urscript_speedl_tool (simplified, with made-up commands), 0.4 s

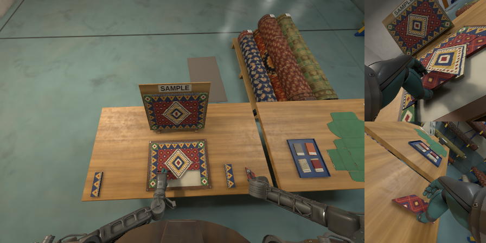R 484 900 -67, 0 100 1, 99 0 10, 56, tips 15 11 125, 24 82 125, 6 82 125, -10 40 66. L -112 889 -44, 0 98 21, 3 21 -98, 45, tips 15 -17 124, 24 -76 125, 6 -76 125, -10 -42 56. Base. Head 0 69. Camera 1737, 0 93 36, 100 0 0

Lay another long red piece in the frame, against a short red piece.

right: speedl(in_tool([-0.001, -0.001, 0.041, 0.01, -0.02, 0.00]), a=5)
right: rq_move(108)
right: set_thumb([0.000, 0.000, 0.000])
right: set_index([0.000, 0.000, 0.000])
right: set_middle([0.000, 0.000, 0.000])
right: set_ring([0.000, 0.000, 0.000])
left: speedl(in_tool([-0.003, 0.009, 0.037, 0.00, -0.02, 0.01]), a=5)
left: rq_move(176)
left: set_thumb([0.000, 0.000, 0.000])
left: set_index([0.000, 0.000, 0.000])
left: set_middle([0.000, 0.000, 0.000])
left: set_ring([0.000, 0.000, 0.000])
set_base([0.000, 0.000, 0.000])
set_head([0.00, 0.00])
